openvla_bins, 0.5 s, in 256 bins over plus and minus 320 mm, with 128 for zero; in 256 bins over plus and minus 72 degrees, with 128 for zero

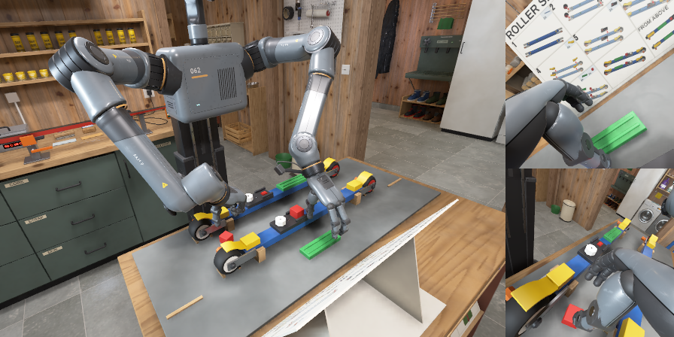R -76 138 791, -11 80 59, 63 -40 66, 54, tips 17 12 124, 27 82 125, 6 82 124, -13 41 66. L 196 151 746, 6 89 45, -57 -33 75, 82, tips 17 3 123, 28 -96 124, 6 -96 124, -13 -40 67. Base. Camera 576, -6 -89 -45

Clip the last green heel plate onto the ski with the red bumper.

127 138 131 128 125 127 144 128 128 128 128 128 128 128 128 128 128 128 128 128 128 128 128 128 128 218 128 128 128 128 128 128 128 128 128 128 128 128 128 128 128
